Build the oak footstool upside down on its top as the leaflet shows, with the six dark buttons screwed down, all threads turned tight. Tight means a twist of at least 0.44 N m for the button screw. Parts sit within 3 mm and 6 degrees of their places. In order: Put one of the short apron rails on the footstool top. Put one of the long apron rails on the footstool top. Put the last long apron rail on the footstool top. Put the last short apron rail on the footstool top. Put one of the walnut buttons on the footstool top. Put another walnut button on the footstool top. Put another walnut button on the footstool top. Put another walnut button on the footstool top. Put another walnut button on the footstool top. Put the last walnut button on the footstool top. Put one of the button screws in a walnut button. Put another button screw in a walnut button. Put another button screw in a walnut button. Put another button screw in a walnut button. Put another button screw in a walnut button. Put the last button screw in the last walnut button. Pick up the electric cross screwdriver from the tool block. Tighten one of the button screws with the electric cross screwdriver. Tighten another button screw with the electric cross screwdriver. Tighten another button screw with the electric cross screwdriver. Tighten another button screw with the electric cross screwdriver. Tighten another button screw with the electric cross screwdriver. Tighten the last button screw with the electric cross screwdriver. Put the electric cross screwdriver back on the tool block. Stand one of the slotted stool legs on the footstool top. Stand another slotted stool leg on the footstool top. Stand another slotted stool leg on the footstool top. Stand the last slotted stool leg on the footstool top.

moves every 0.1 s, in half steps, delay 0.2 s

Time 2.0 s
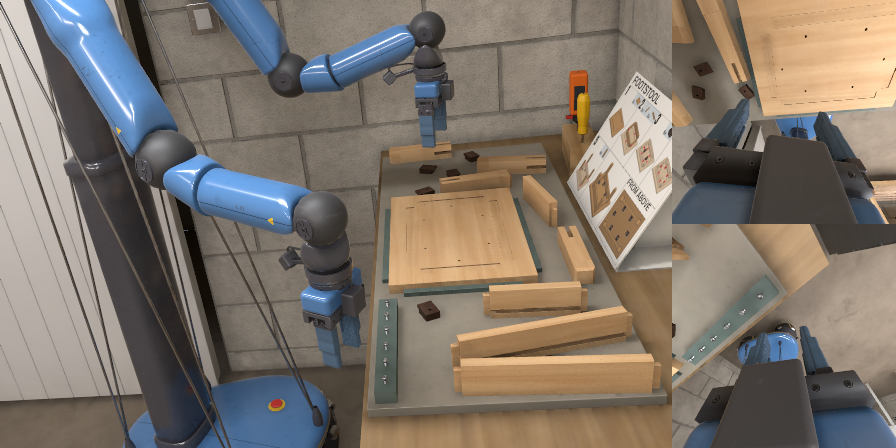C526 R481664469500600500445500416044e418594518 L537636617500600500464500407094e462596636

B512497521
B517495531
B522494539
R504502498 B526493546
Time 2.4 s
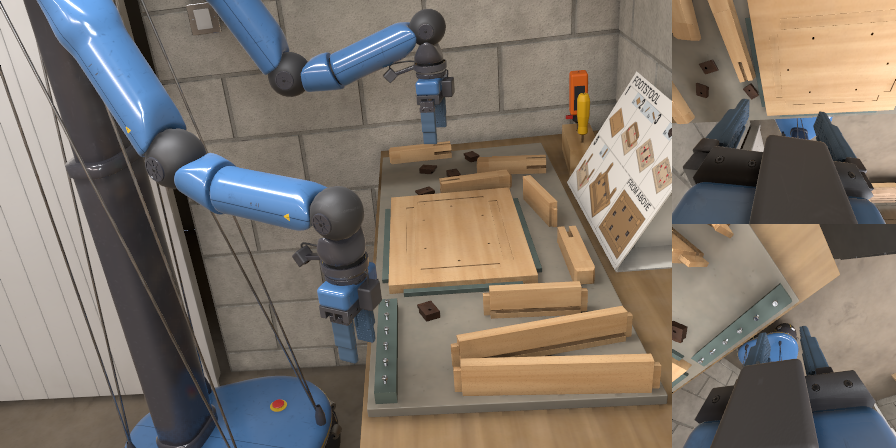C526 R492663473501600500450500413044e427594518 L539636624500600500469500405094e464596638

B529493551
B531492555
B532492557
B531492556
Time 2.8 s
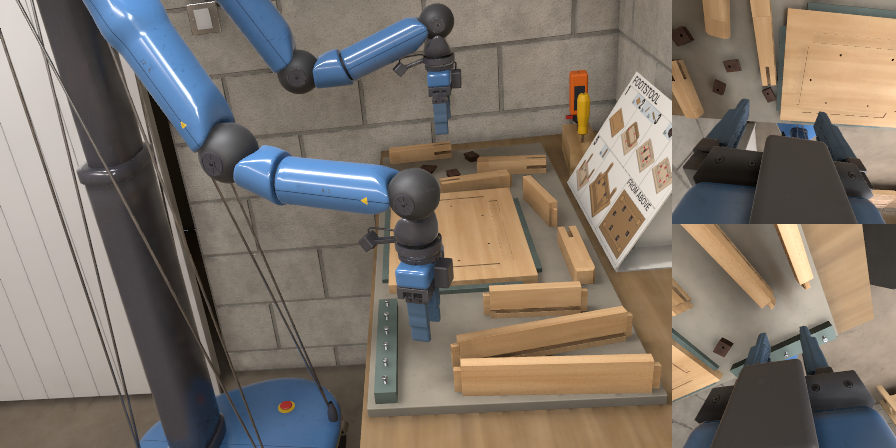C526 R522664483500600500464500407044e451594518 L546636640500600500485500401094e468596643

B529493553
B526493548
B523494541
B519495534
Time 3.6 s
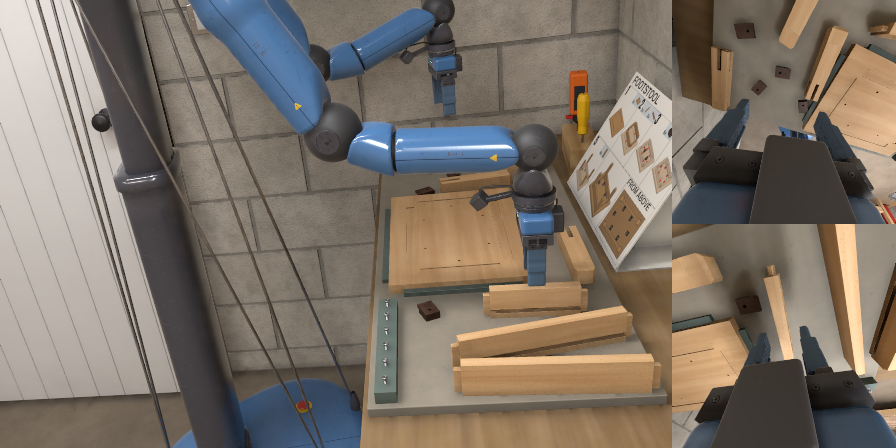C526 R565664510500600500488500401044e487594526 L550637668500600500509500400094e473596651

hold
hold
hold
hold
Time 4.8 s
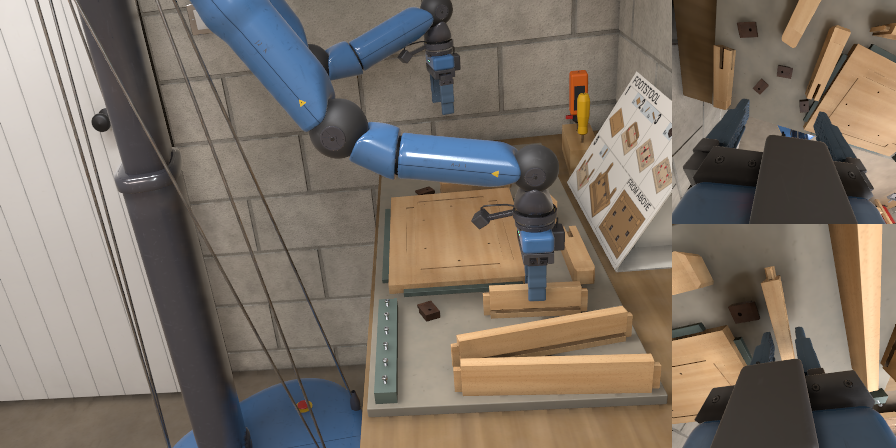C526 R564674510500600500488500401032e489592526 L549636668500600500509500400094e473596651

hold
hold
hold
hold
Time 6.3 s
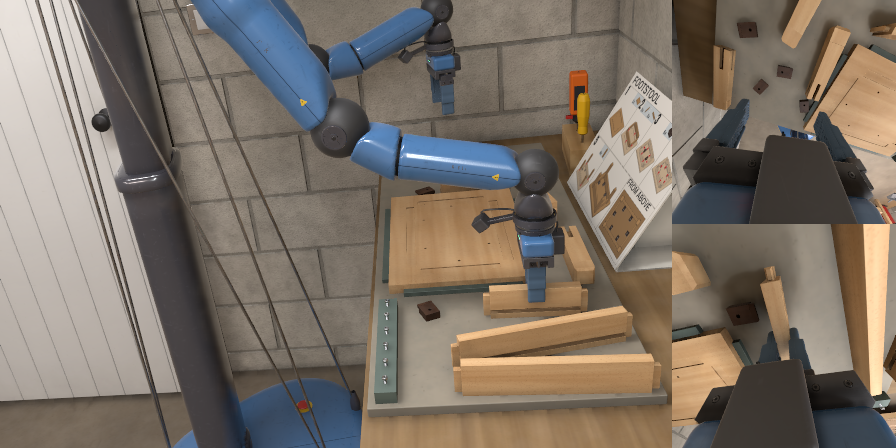C526 R564675510500600500488500401017e489592526 L549636668500600500509500400094e473596651

hold
R500482500
R499462502500496500500
R489448514500478500500
R481444525500456500500
R477458530499442502500
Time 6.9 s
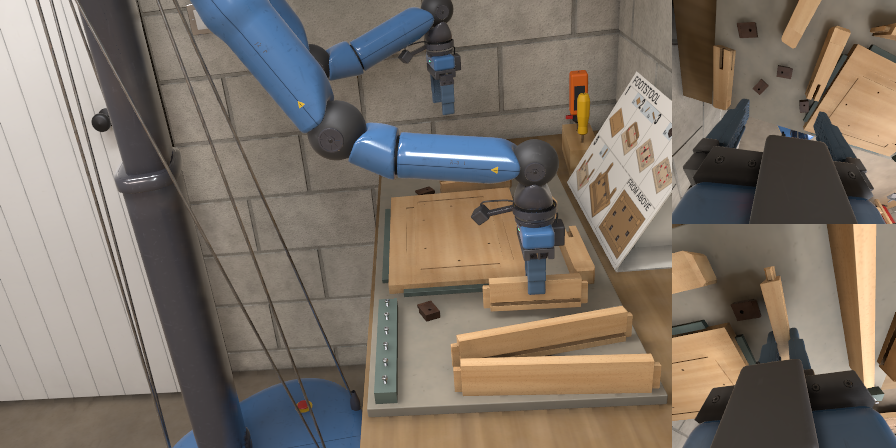C526 R563668511501600500495500400017e486594527 L549636668500600500509500400094e473596651

R480474530499434502500
R482484527500432500500
R483490525502432501500
R483492525502430501500
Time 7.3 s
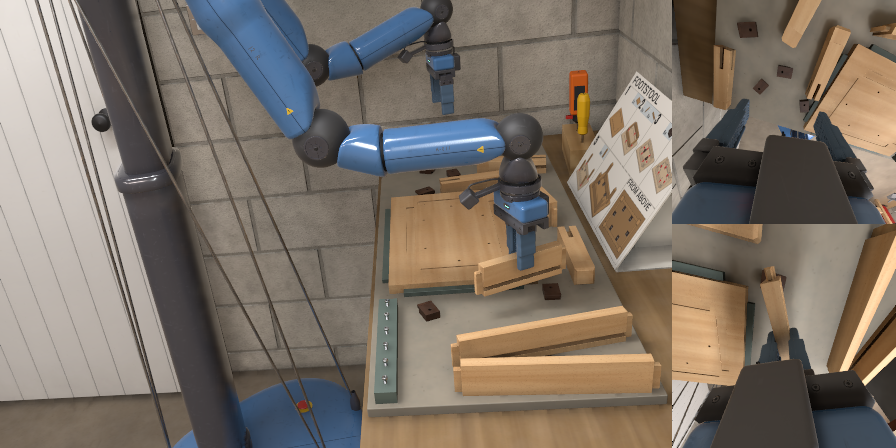C526 R559661517500600499542499409017e480598530 L549636668500600500509500400094e473596651

R482492524500430500500
R481492525500430500500
R481492525500432500500
R482492527500432500500
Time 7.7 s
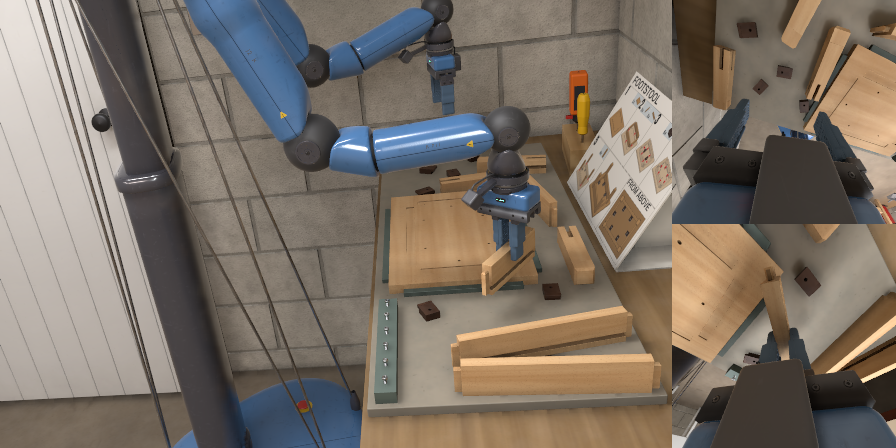C526 R555659523500600500583500444017e475600532 L549636668500600500509500400094e473596651

R482494527500430500500
R482496524500430500500
R481496525500432500500
R479496527500432500500
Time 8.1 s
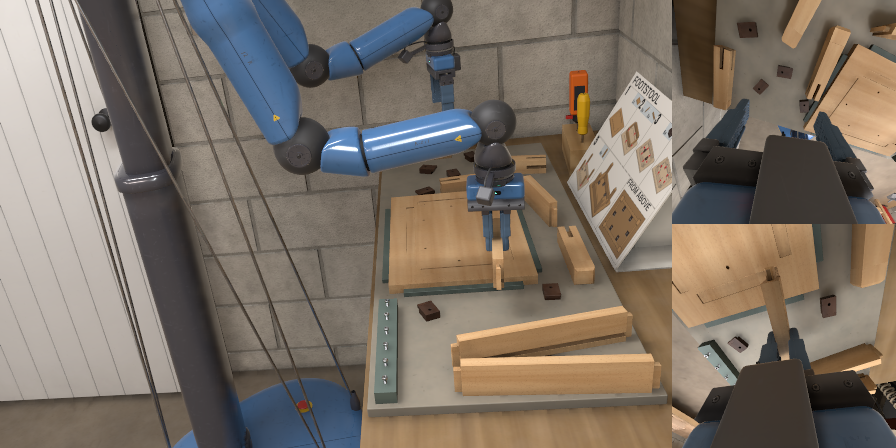C526 R551658529500600500600500495017e471601534 L549636668500600500509500400094e473596651

R482496527500430500500
R482496527500430500500
R481496525500432500500
R481498525502432501500
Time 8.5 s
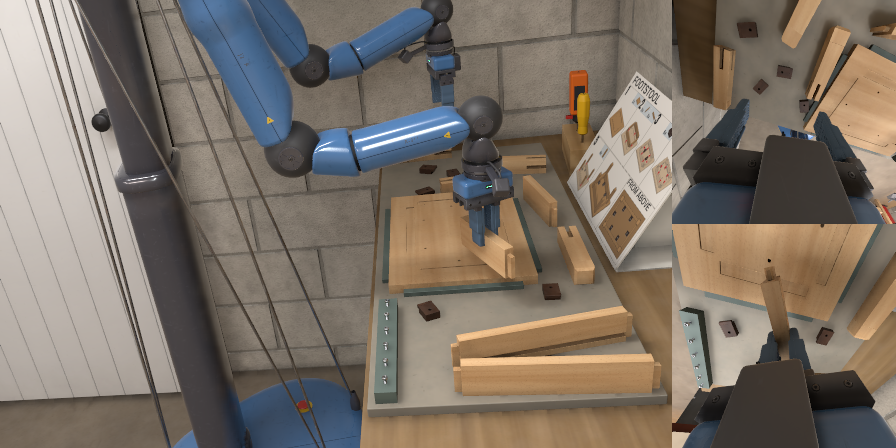C526 R547657535500600500589500546017e467602535 L549636668500600500509500400094e473596651

R481502525502430501500
R482502527500430500500
R481504528500432500500
R476512532500434500500
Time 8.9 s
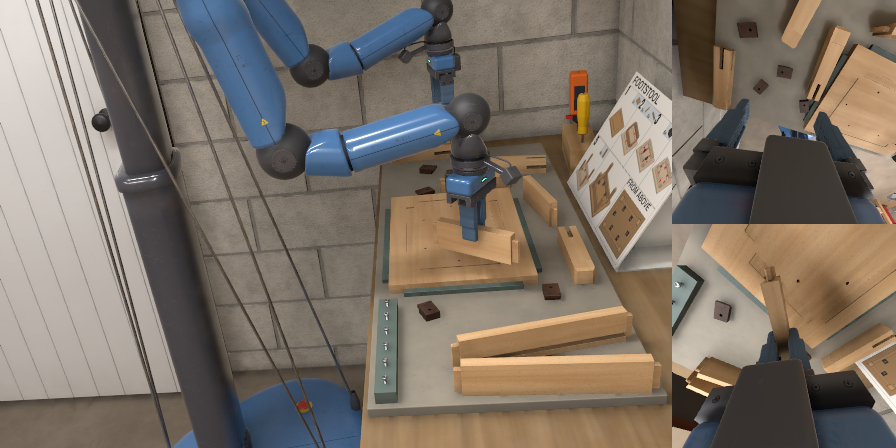C526 R543658540500600500552500585017e463603536 L549636668500600500509500400094e473596651

R475518533500440500500
R482526524500460500500
R490530513501482498500
R496520505501492498500
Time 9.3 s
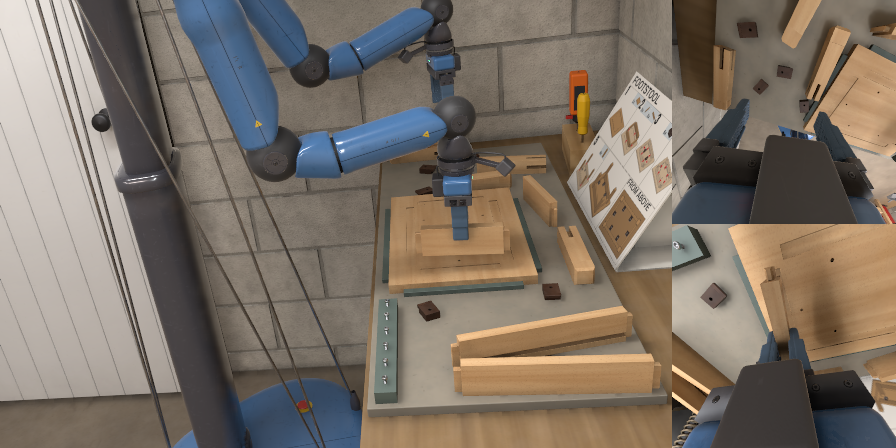C526 R538662547500600500512500599017e459604537 L549636668500600500509500400094e473596651

R499506502500498500500
hold
hold
hold
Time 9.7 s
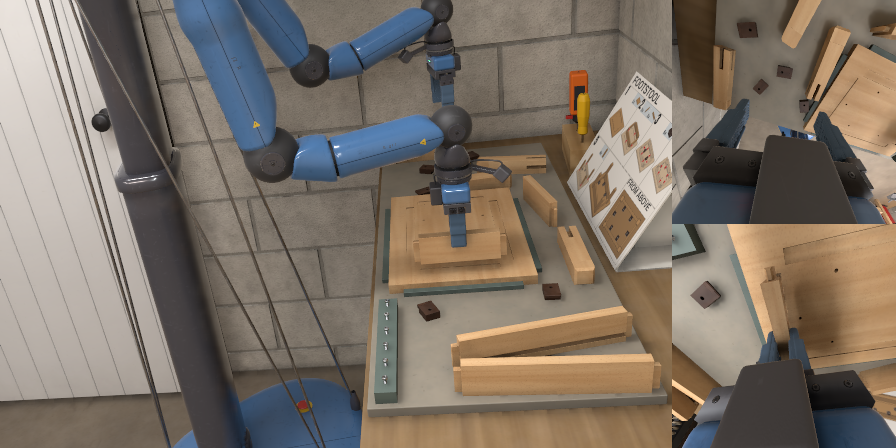C526 R537665548500600500509500600017e458604537 L549636668500600500509500400094e473596651

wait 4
R497506500504500501500
R494512501509500502500
R496516499513500502500
R496518499514500501500
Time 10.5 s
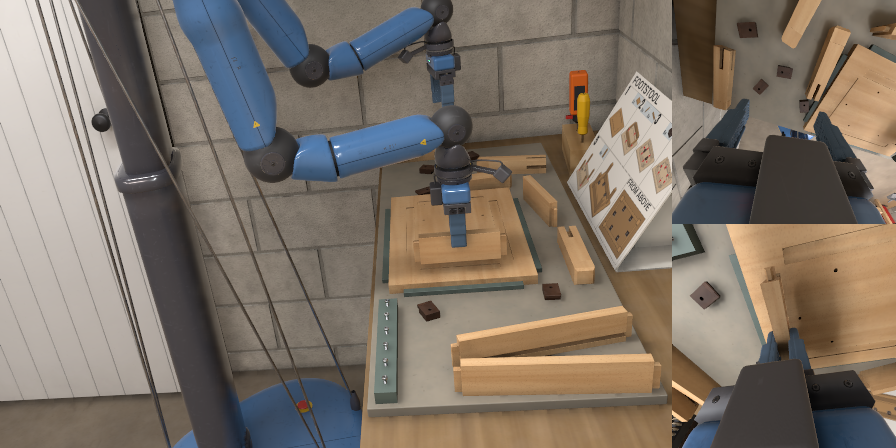C526 R537666548500600502509498600017e458604537 L549636668500600500509500400094e473596651

R497514498512500501500
R500510497507500500500
R507504498
R508500499
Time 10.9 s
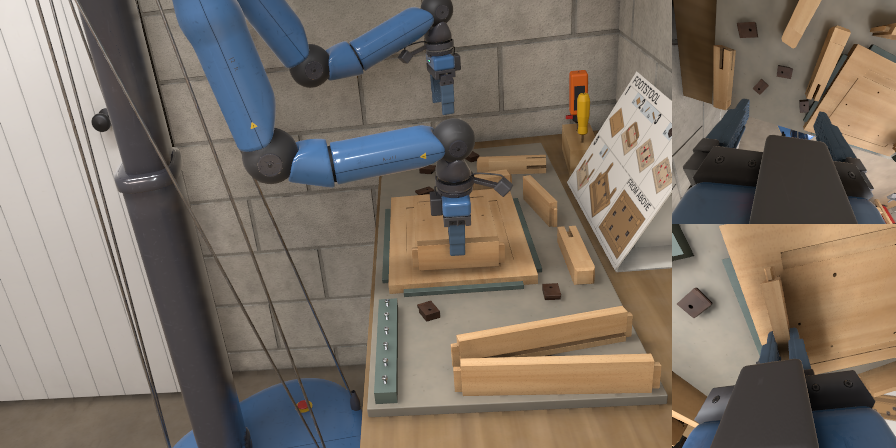C526 R536669547498599512509489599017e458604536 L549636668500600500509500400094e473596651

R504502501500500497500
R500502500499500494500
R501502496
R499500492498500499500
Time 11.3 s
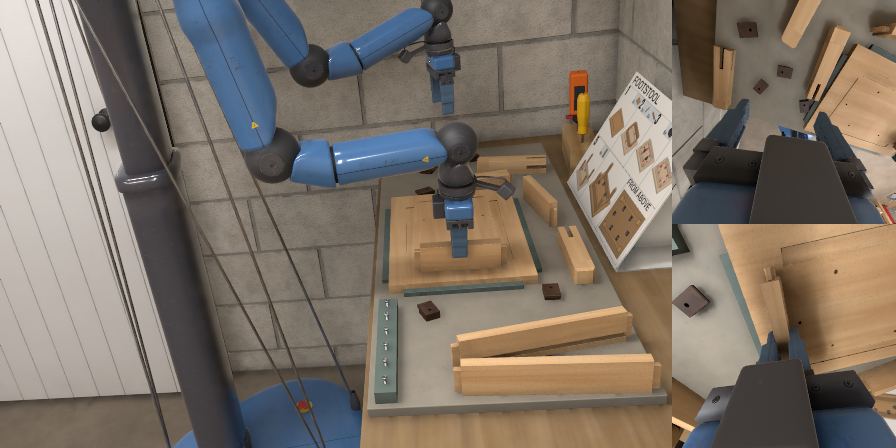C526 R537670547500599512509488599017e457604536 L549636668500600500509500400094e473596652

R499502494490500500500
R500502500482500501500
R499502502482500501500
R498502503487500500500
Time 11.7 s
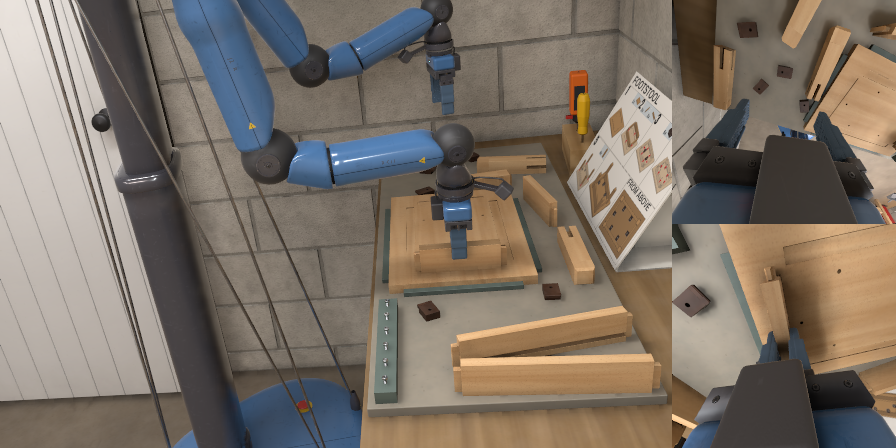C526 R537670547501600508509492599017e458604537 L549636668500600500509500400094e473596652

R499502502
hold
hold
hold
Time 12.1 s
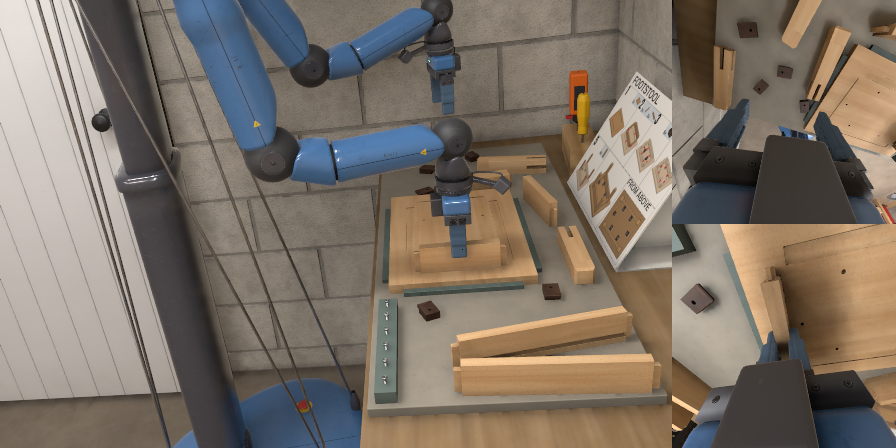C526 R537670548500600500509500600017e458604537 L549636668500600500509500400094e473596651

R498502499498500499513
hold
hold
hold
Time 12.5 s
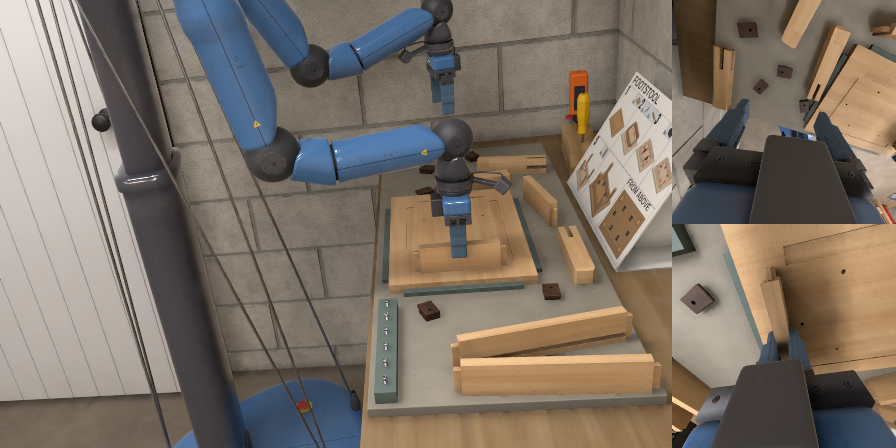C526 R537670548500600500509500600017e458604537 L549636668500600500509500400094e473596651

hold
hold
hold
hold
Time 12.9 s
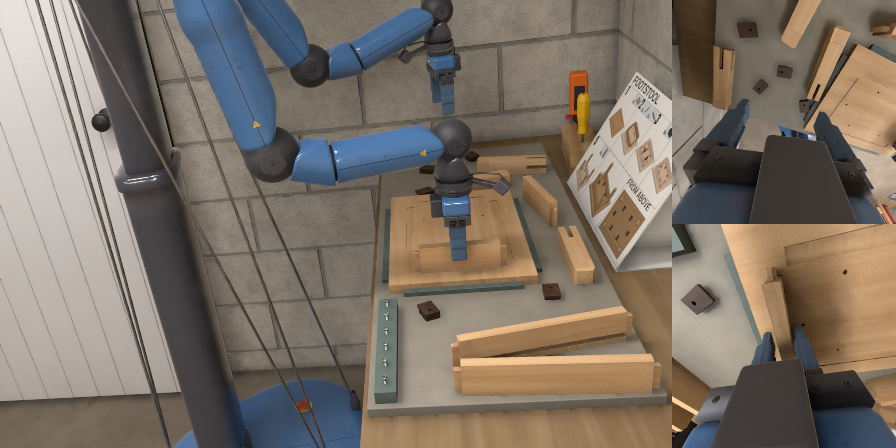C526 R537671547500600500509500600030e458604537 L549636668500600500509500400094e473596651

R499484502
R500464497500502500514
R502444481500510500500
R503436462502522501500
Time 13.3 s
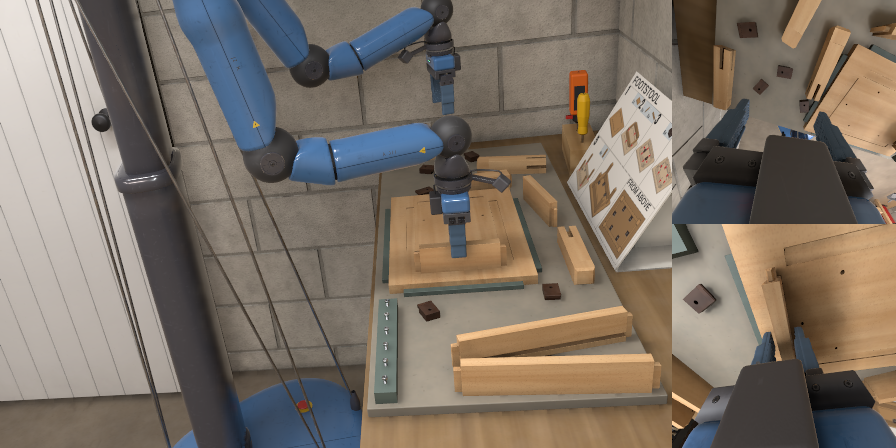C526 R537667547500600500510500600030e458604537 L549636668500600500509500400094e473596651

R507454450502542501500
R508480443500558500500
R507494448499566502500
R507498455499566502500
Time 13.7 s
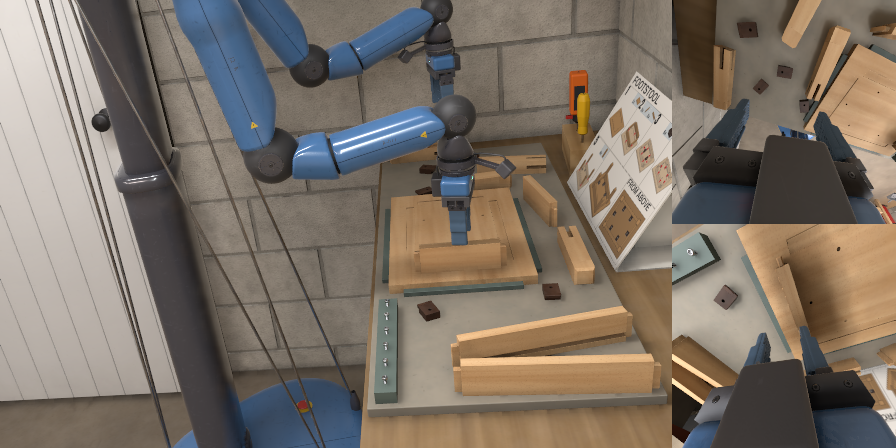C526 R538657537500600501539499592044e458604536 L549636668500600500509500400094e473596652

R505500456500566500500
R505502456500566500500
R504504458498566499500
R504504458498568499500
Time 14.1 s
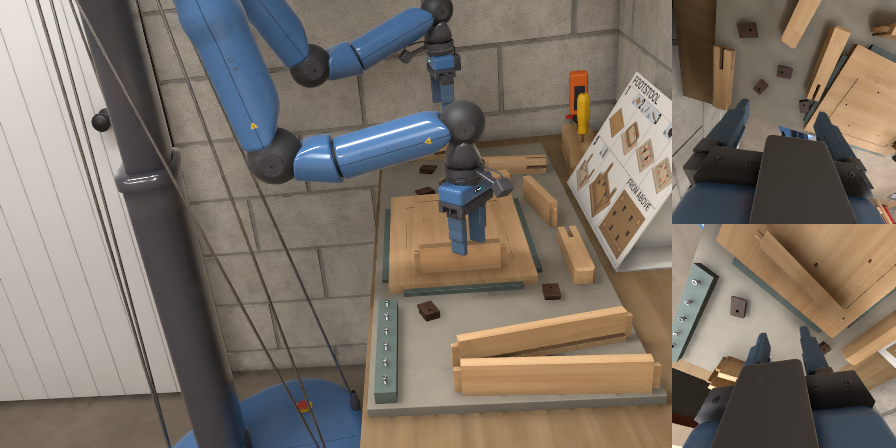C526 R540657527500600501579500561044e460604534 L549636668500600500509500400094e473596651

R504504458500568500500
R506504459500566500500
R507504458500566500500
R505504456500566500500
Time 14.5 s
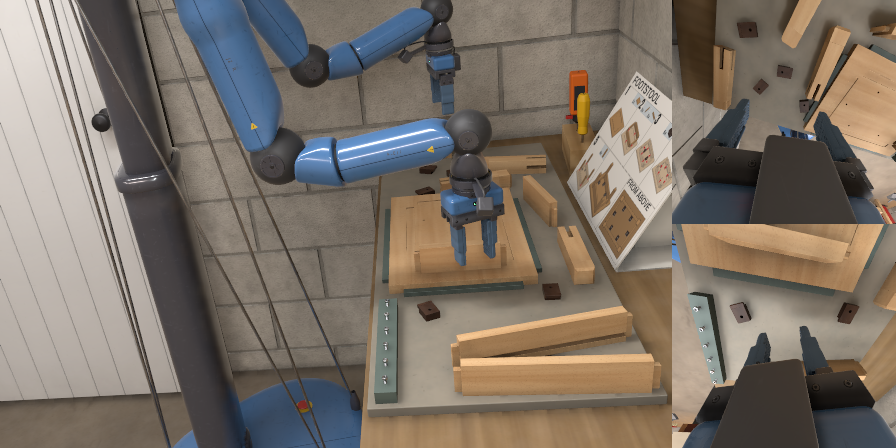C526 R541658518500600500599499513044e462603532 L549636668500600500509500400094e473596651

R504506458500566500500
R504506458499566502500
R506504459499566502500
R506504459500568500500
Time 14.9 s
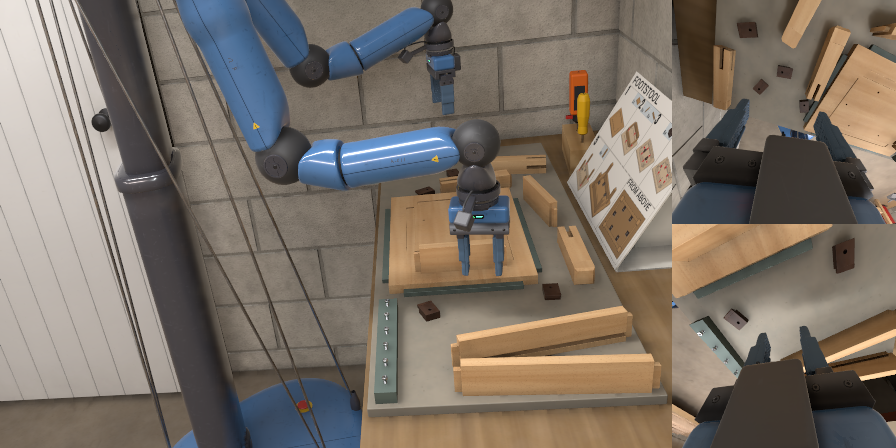C526 R542660508500600500593500462044e465603529 L549636668500600500509500400094e473596651

R504506458500568500500
R505506456500566500500
R505506456498566499500
R505504454498566499500
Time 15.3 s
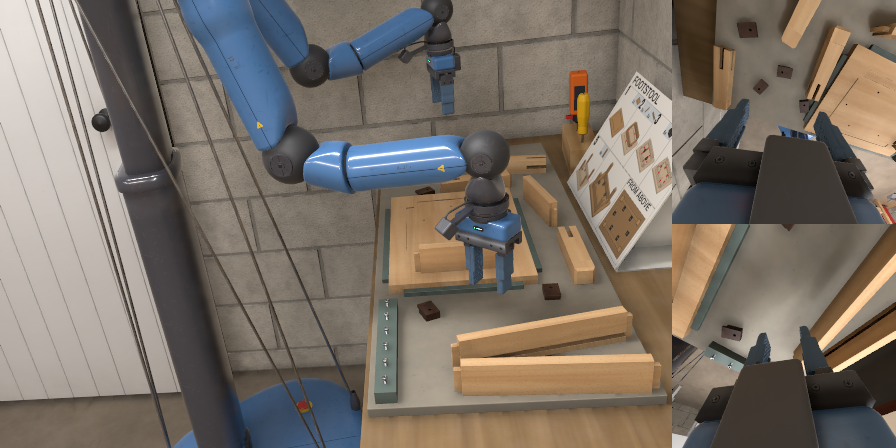C526 R544661499500600501562500421044e468601526 L549636668500600500509500400094e473596651

R507506445500562500500
R509508439500556500500
R508506446500536500500
R505504461500516500500
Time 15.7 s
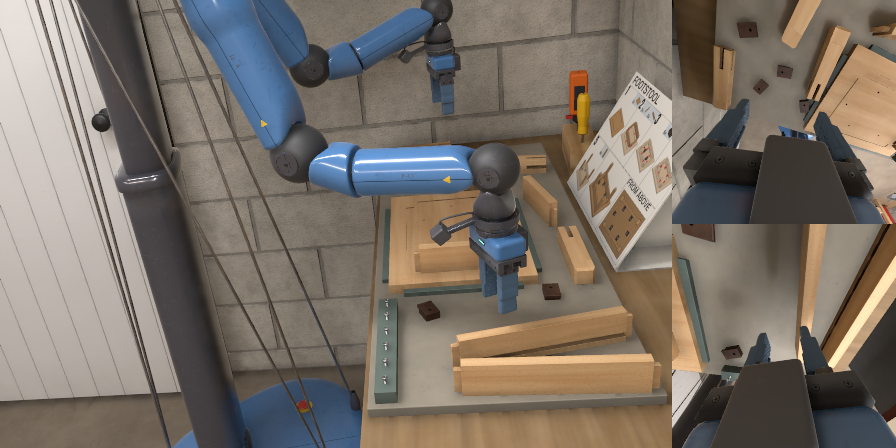C526 R545663487500600500518500402044e473599521 L549636668500600500509500400094e473596651

R501502478
hold
hold
hold
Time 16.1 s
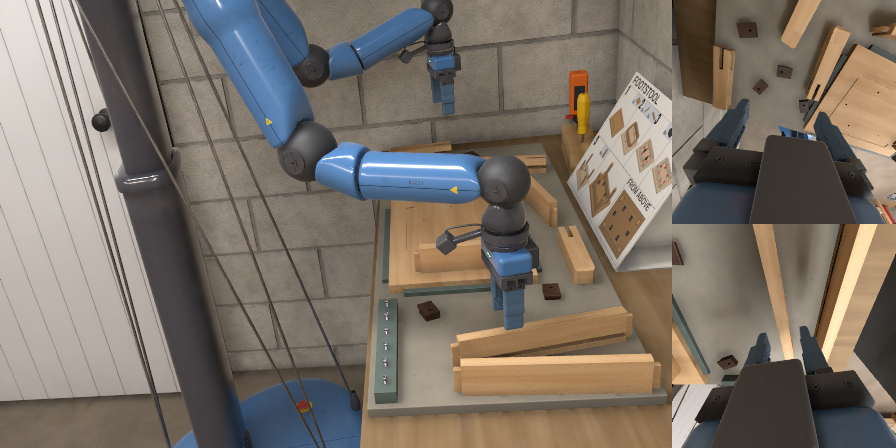C526 R546663481500600500511500401044e475598518 L549636668500600500509500400094e473596651

hold
hold
R500512500500502500488
R499524502
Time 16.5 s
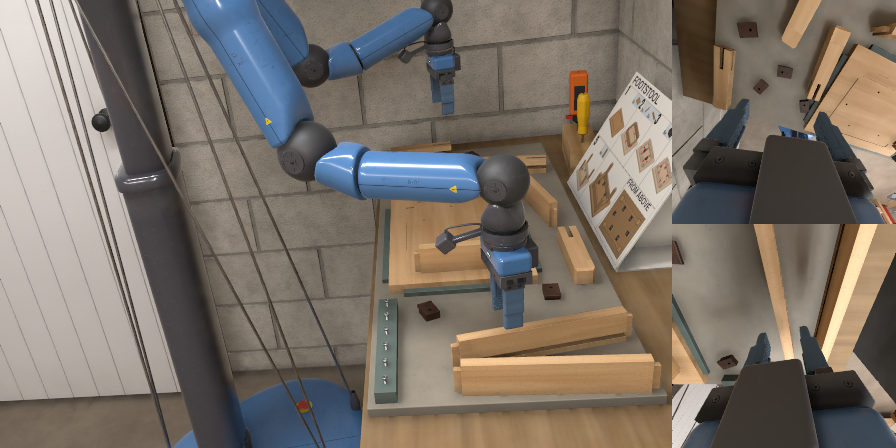C526 R546663481500600500511500401044e475598518 L549636668500600500509500400094e473596651

R499534502
R502542501499500502500
R500538500
R500526500
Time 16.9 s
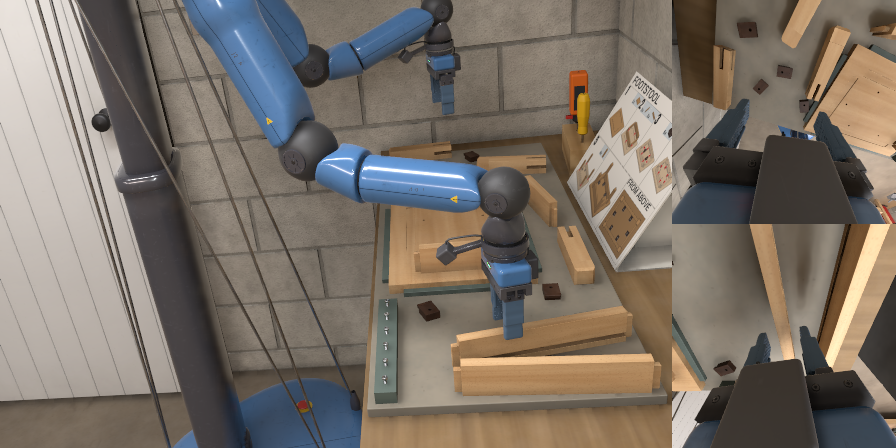C526 R546671481500600500510500401032e476597518 L549636668500600500509500400094e473596651

R500512500
hold
hold
R499500502500500500468
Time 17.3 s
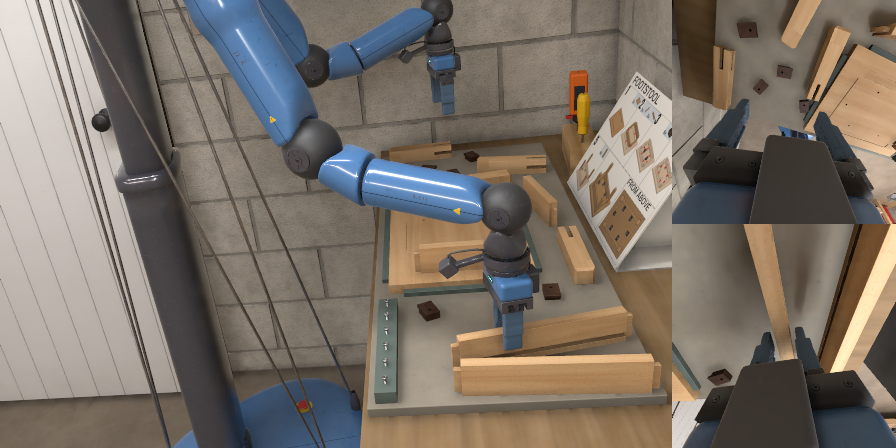C526 R546674481500600500510500401032e477597518 L549636668500600500509500400094e473596651

hold
R500500500
hold
hold
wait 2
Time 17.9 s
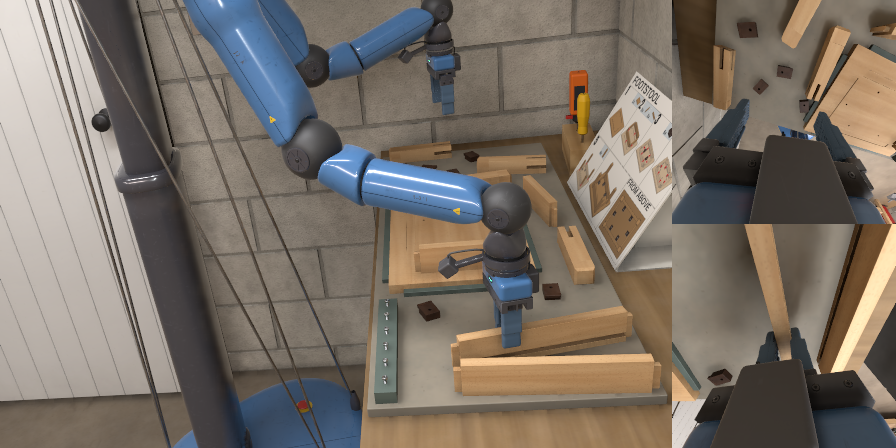C526 R546675481500600500510500401018e477597518 L549636668500600500509500400094e473596651

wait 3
R500484500
R500464500
R499434504501498498500
R496410512501492498500
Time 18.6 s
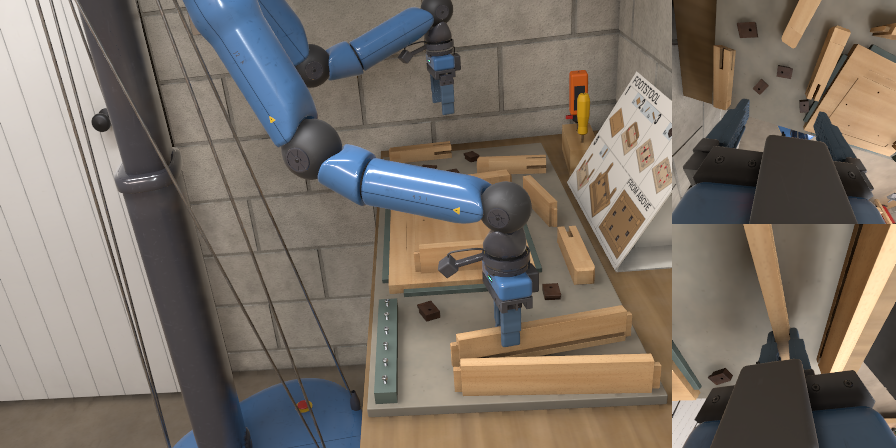C526 R546672481499600500510500401017e476597518 L549636668500600500509500400094e473596651

R489400532500484500500
R483404552500476500500
R476422575500466500500
R471442591500458500500
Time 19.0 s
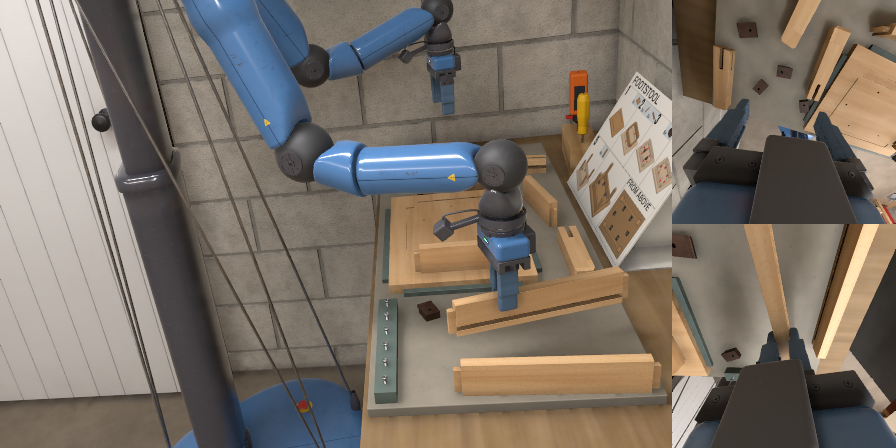C526 R544653486500600500519500402017e472600522 L549636668500600500509500400094e473596651

R468464601500456500500
R466480607502454501500
R464492611502454501500
R464498611502454501500
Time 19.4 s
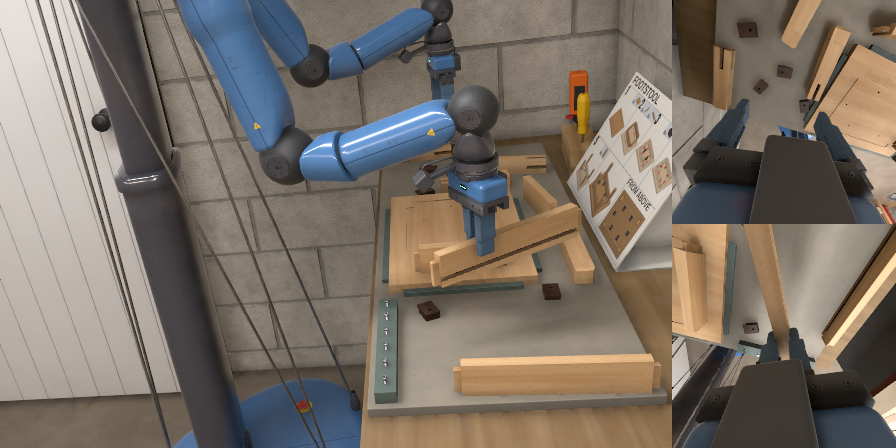C526 R538642507500600499549499413017e462603530 L549636668500600500509500400094e473596651

R464500611500454500500
R464500611501454498500
R464500611503454500500
R464502611502454501500
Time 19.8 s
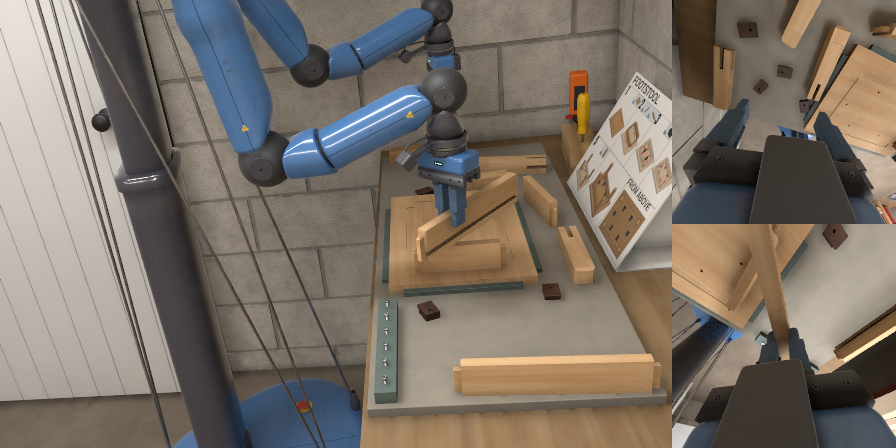C526 R530642531500600498576499435017e452605535 L549636668500600500509500400094e473596651

R465508609502454501500
R466518607502454501500
R467536603502458501500
R470554593503464500500
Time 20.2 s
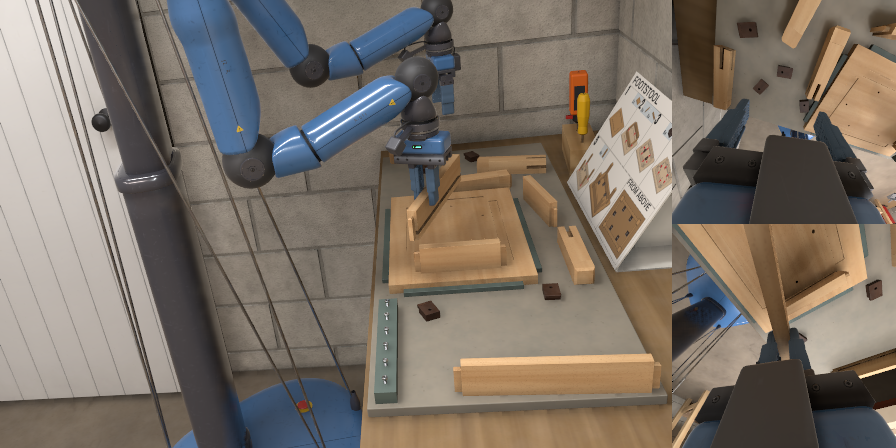C526 R522643555500600498594500465017e447605537 L549636668500600500509500400094e473596651

R477572570503474500500
R486580545503484500500
R493566522
R497544508502498501500
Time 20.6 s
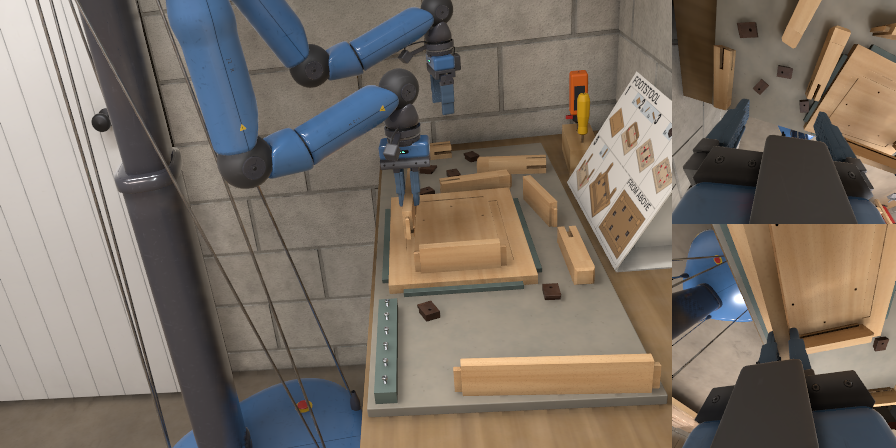C526 R517656573500600498599500489017e446606537 L549636668500600500509500400094e473596651

R499522502
hold
R499498502501500498500
hold
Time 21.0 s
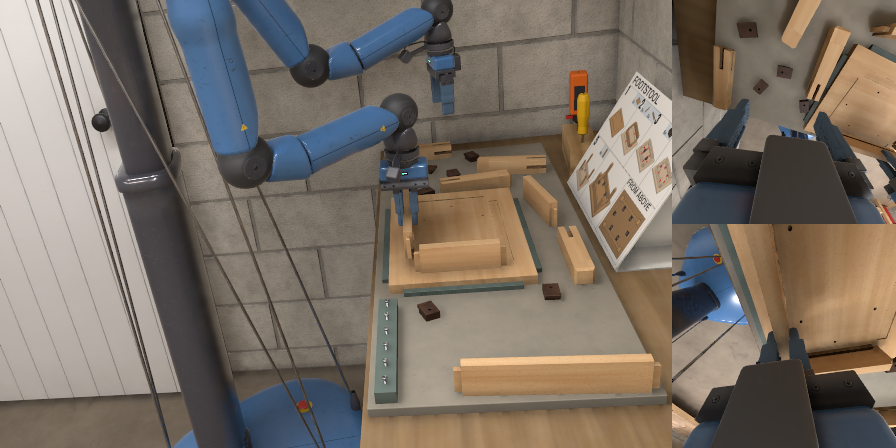C526 R516665574499600499600501491017e446606537 L549636668500600500509500400094e473596651

hold
hold
R500506500502500497500
R502514501503498492500
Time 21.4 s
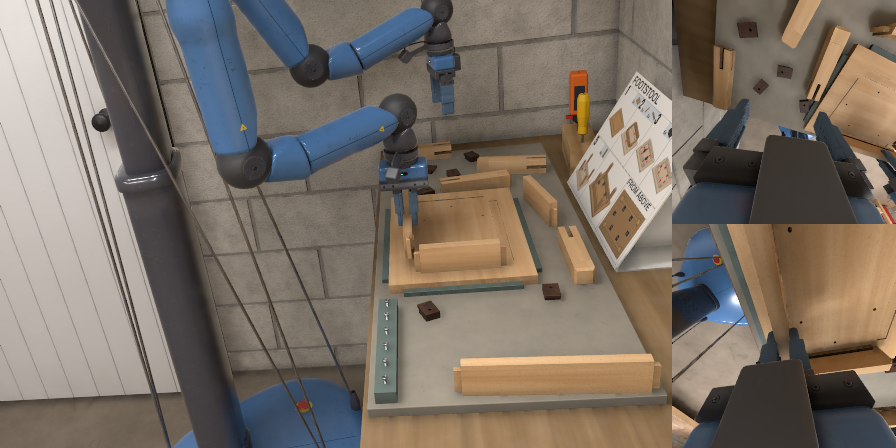C526 R516664575500600499600500491017e446606537 L549636668500600500509500400094e473596651

R500518503501498488500
R498518503501500486500
R496514502501500488500
R497508500502500491500
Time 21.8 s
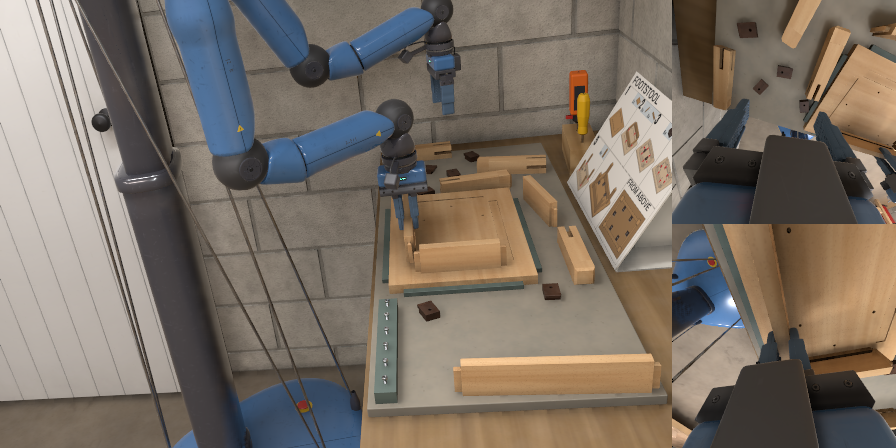C526 R516668575507600500599493491017e442606535 L549636668500600500509500400094e473596651

R499504494
R498500489
R500502493500500500500
R500504497497500500500
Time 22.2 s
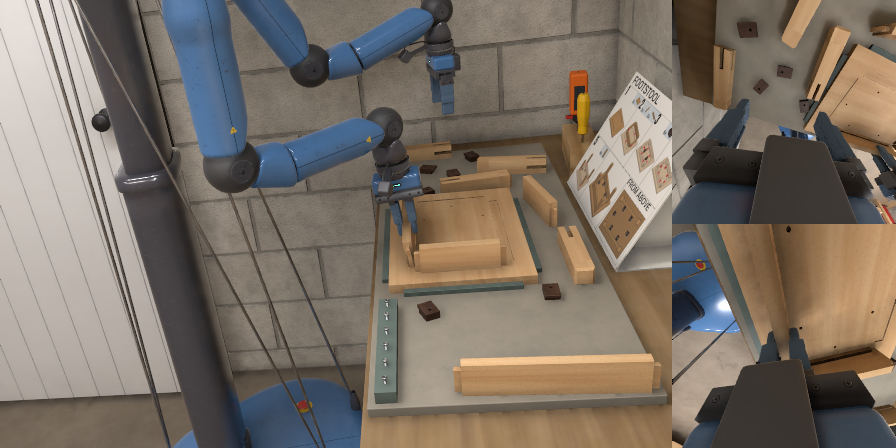C526 R516670574512599500599488491017e440606534 L549636668500600500509500400094e473596652

R494504498
R488502499
R493502500502500511500
R500502500503500520500
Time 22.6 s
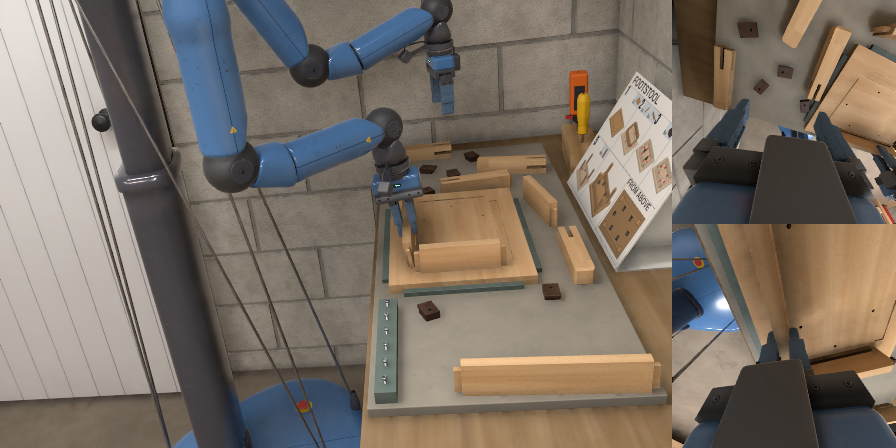C526 R515670575512599499599488492017e440606533 L549636668500600500509500400094e473596652

R503504500501500518500
R503504500500500513500
hold
hold
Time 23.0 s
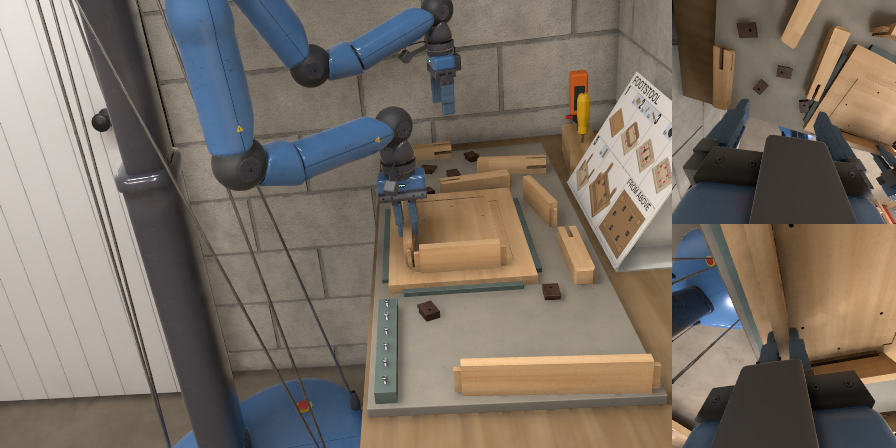C526 R516670575501600499600499491017e446606537 L549636668500600500509500400094e473596651

R498502499502500501500
hold
hold
R500498500
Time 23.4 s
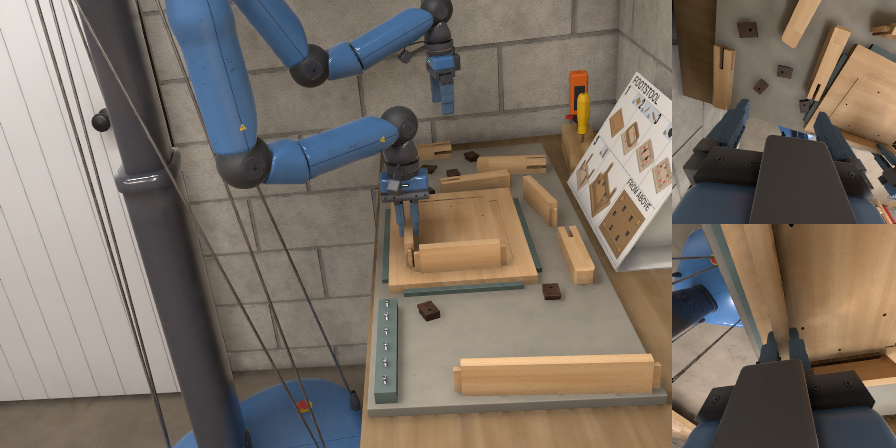C526 R516670574500600500600500491017e446606537 L549636668500600500509500400094e473596652

hold
hold
hold
R500500500500500500513
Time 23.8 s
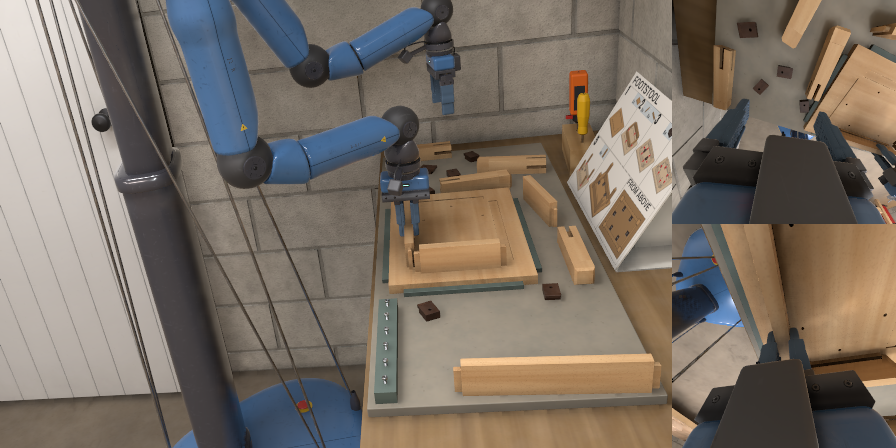C526 R516670574499600500600501491017e446606537 L549636668500600500509500400094e473596651

hold
hold
hold
hold
hold
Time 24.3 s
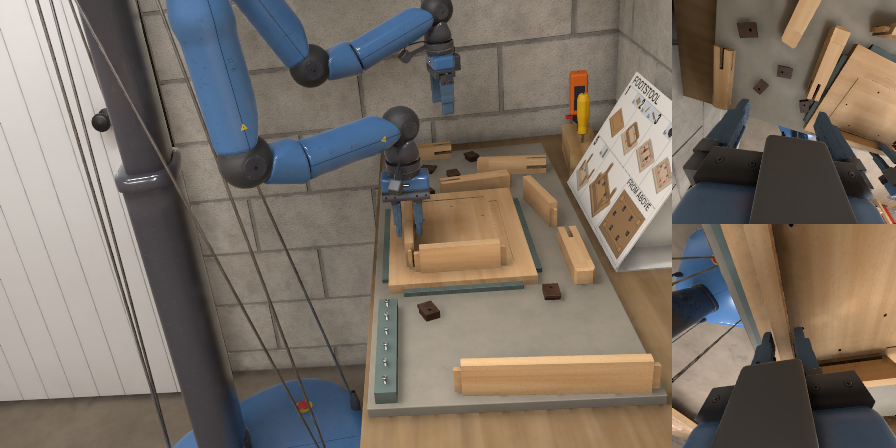C526 R516670574499600500600501491030e446606537 L549636668500600500509500400094e473596651

R497484500
R497466498500500500514
R503446480500502500500
R511434456500506500500
R521450423500518500500
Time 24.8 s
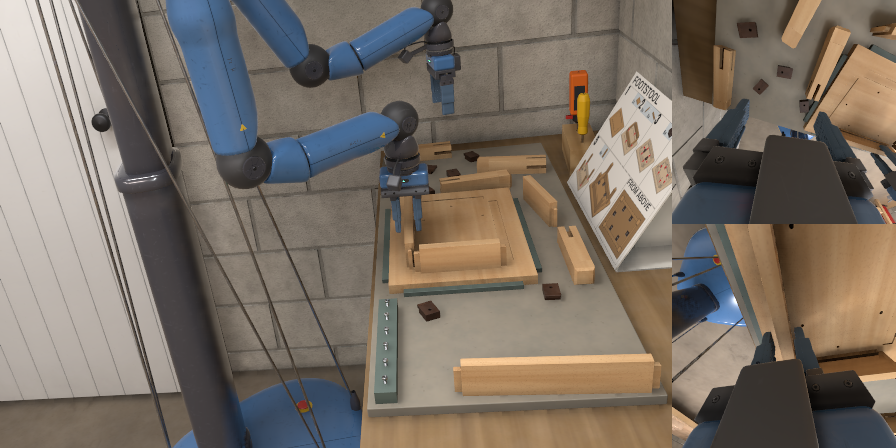C526 R516665574499600500600501491030e445606537 L549636668500600500509500400094e473596651

R527476395500532500500
R528494383498544499500
R529504379497554500500
R531508380497560500500
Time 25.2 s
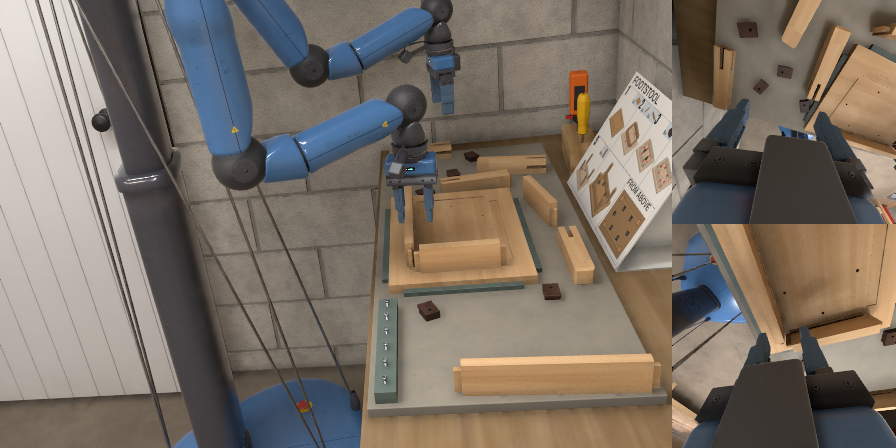C526 R521656555500600501596501473044e444606536 L549636668500600500509500400094e473596652

R529510382498562499500
R529510382498562499500
R529510379498562499500
R531510380498560499500
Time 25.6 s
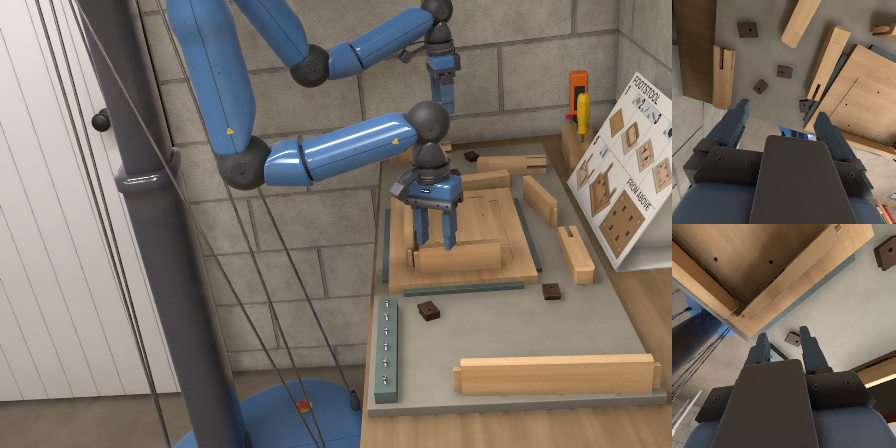C526 R527658529500600501575501434044e449605535 L549636668500600500509500400094e473596651

R531510380500560500500
R531510380499562502500
R532510379497562500500
R531510380498558499500
